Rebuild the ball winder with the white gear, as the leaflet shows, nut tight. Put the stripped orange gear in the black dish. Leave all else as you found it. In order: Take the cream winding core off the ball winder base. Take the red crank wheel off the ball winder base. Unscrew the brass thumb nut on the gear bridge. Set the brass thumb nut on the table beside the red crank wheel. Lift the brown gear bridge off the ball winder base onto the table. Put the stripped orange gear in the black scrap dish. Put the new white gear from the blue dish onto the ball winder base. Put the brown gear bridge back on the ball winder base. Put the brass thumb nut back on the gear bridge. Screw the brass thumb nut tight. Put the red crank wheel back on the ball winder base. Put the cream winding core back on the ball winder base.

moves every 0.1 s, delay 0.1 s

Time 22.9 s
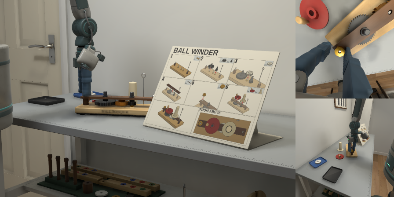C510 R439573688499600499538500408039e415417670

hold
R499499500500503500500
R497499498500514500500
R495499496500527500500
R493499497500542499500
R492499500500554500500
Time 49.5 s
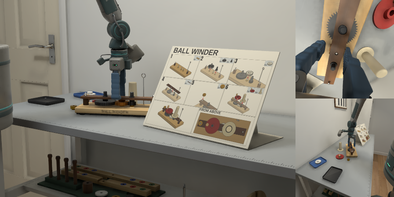C510 R472575689501600508522492597053e428428662

R498499498
hold
R498499499500500500479
hold
hold
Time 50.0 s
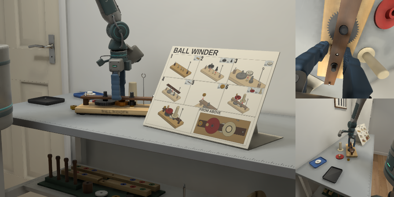C510 R472576689501600507522492597037e428428662

hold
R499494500
R499485500
R499478500
R499476500
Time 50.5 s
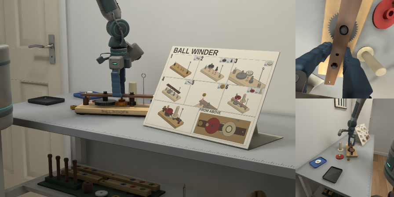C510 R472571689501600508522492597037e426425661

R499482500
R499491500
hold
hold
hold
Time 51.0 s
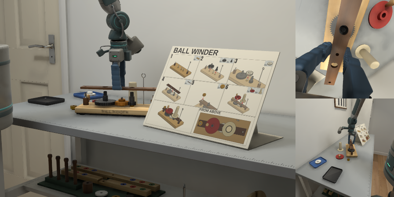C510 R472567689501600507522493597037e425422660

R495495488500499500500
R492492475500498500500
R489495460501496500500
R486502450500493500500
R485513446500491500500
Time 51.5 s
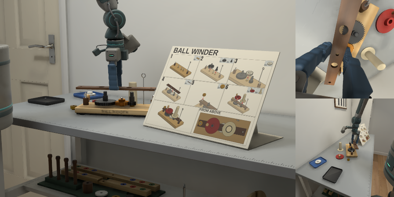C510 R468566673501600509515491598037e425417651

R485523449499491500500
R488535459499492500500
R491542472499493500500
R494538485499495500500
R497527495
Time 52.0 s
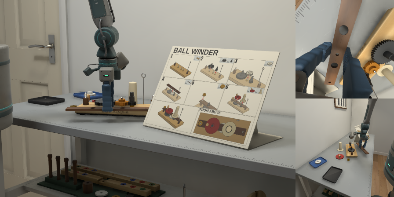C510 R463584655499600508501492600037e435428642

R498516499
R498509500
R499505499
R499504499
R499502500
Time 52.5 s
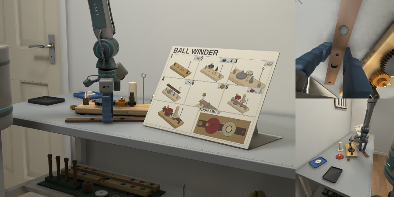C510 R463590655499600508501492600037e438434643

hold
hold
R499499500
hold
hold
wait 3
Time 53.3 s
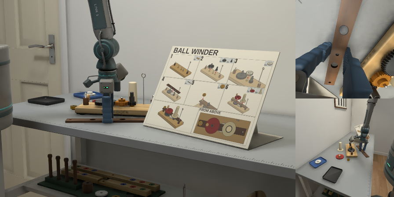C510 R463590655499600508501492600037e438434643

hold
hold
R499499500500500500515
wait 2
R498499499
R498496499
R498486502
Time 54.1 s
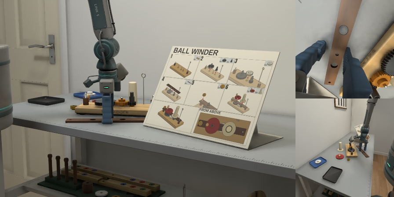C510 R463590655499600508501492600052e438433643

R500473506500501499505
R503460516500503500500
R506454527500506501505
R512460540499509501500
R516471549498510501500
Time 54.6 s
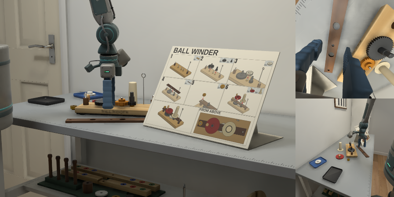C510 R465572663500600508508492599062e428420648

R518482554498509500500
R517489551499508500500
R512494539500505500500
R508497525500503500500
R504498513
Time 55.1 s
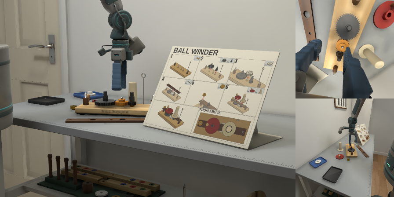C510 R475566689500600504522497598062e425423661

R501499506
hold
hold
R498501499
R498511499
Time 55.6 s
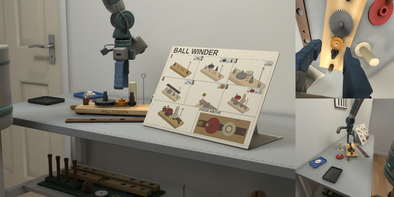C510 R475566691500600504522496597062e426424661

R498523500501500500500
R499527500
R499525499
R499517499
R499510500500500499500
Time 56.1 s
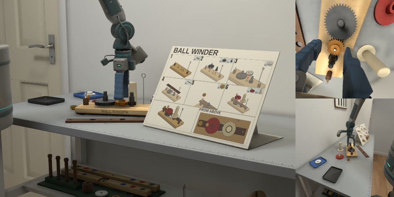C510 R475578691500600505522495597062e430433663

R498506499
R498504498
hold
hold
R498499500500500500497
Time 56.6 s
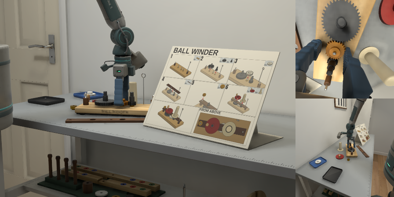C510 R475581690500600505522495597062e431435664

R498499499
R498499499500500500478
hold
R499498499
hold
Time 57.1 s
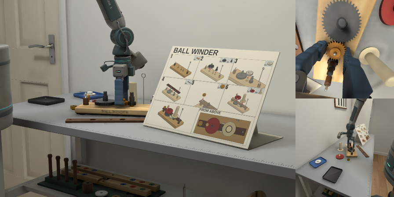C510 R475581690500600505522495597050e431435663

R499497499
R499489500
R499480500
R499475500
R499475500
R499476500
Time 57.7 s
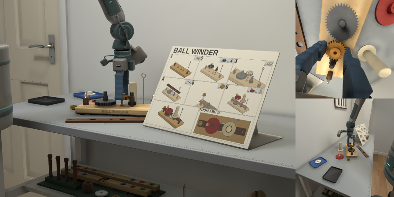C510 R475572690500600505522495597050e428428662

R499479500
R499487499
R498495499
hold
hold
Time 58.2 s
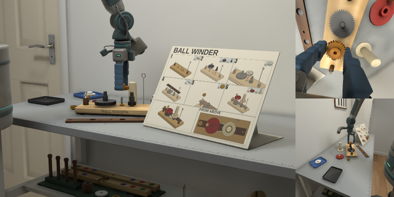C510 R475567690500600505522495597050e426424661

R490496507
R479494514501499499500
R467493523502498496500
R459493530503497495500
R455494534504497494500
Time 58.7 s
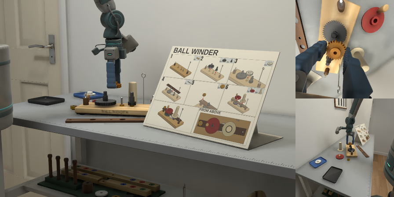C510 R462565699505600507519492598050e418418667

R454495535505496494500
R452497534505496495500
R452499534504495497500
R452501535503495499500
R452502535502494501500
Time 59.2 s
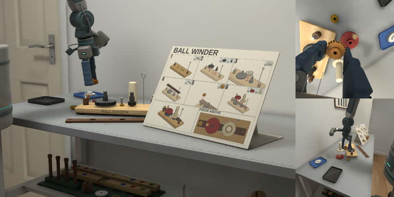C510 R438564718512598515511483598050e403414679

R451504535501494502500
R451506535501494502500
R451507535499495503500
R451508534497495504500
R452510533495495505500
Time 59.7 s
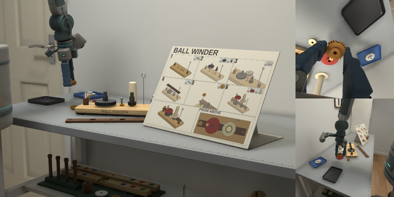C510 R412568736506599514501485599050e389417693

R453512532495496505500
R456513530495496504500
R460513527496497503500
R471510520
R482506512500499501500
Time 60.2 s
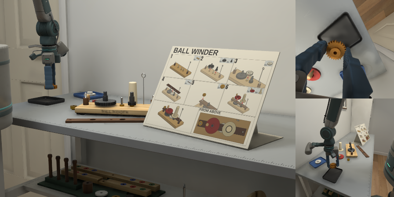C510 R390576752501600506496494600050e376426705

R491502505
R497500502
R499499500
R500499499
hold
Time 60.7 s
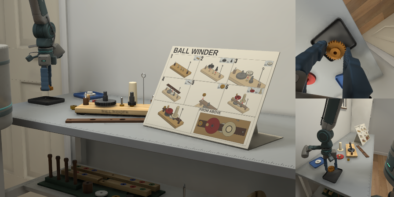C510 R387577754500600506496494600050e375428706

hold
hold
hold
R502498498
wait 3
R500509500
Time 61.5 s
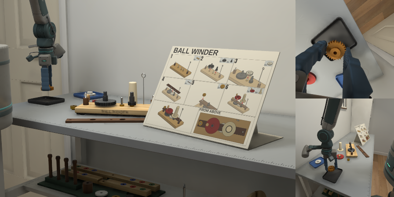C510 R388577753500600506496494600050e375427706

R501519501
R501523501501501500500
R500520500
R500514499501500500500
R500509498
